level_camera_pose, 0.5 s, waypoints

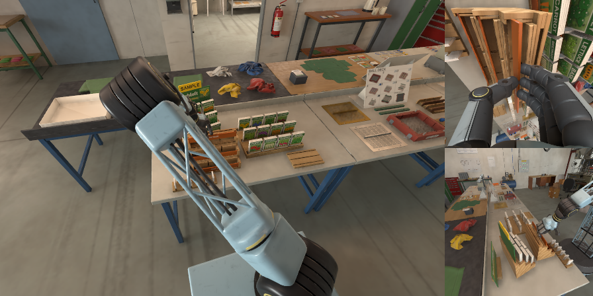R -91 761 812, 26 90 36, -16 -33 93, 0, tips 0 -13 175, 30 8 177, 0 11 178, -30 6 177. Base. Camera 981, 0 73 68, 100 0 0
R477690453526590536484467593000t500500500i500500500m500500500r500500500 B500500500

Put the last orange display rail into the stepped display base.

R478690452527589537483466593000t500511496i500497499m500489496r500497499
